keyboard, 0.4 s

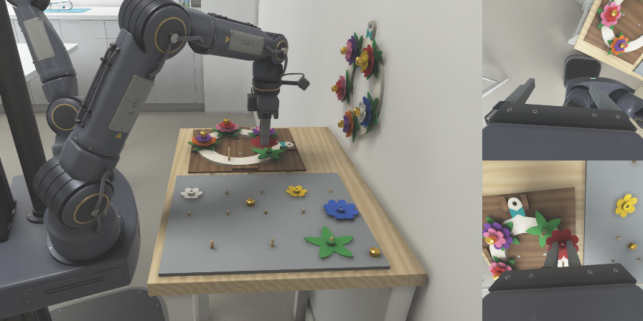R 63 395 874, 0 100 0, 6 0 -100, 16. L -262 221 1136, 0 100 0, 37 0 -93, 110. Base. Camera 473, 1 47 89, 100 -1 0

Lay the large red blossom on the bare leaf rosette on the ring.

R> d14 f2 w37 x1
